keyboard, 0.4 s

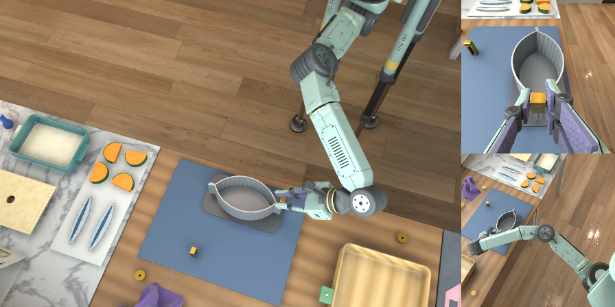R 135 1080 409, -72 65 25, 33 0 94, 17. Camera 1941, -1 89 46, 100 1 0

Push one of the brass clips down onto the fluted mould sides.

> f17 x16
